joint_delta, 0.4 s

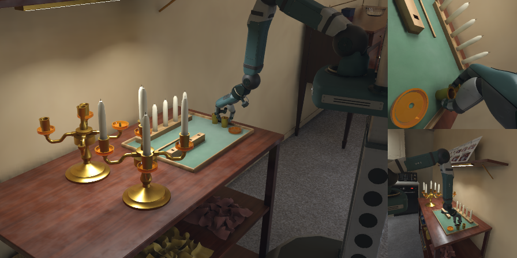R joints 16 59 117 -36 -27, 534 -141 805, 2 -29 -96, 100 9 0, 15, tips 15 25 124, 15 67 125, 7 44 69. Torso joints 735. Base. Camera 36 1520 1503, 33 -86 -40, -93 -37 2

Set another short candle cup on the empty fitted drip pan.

R498477514507495485t501512497i502488497m500500496 B500500500
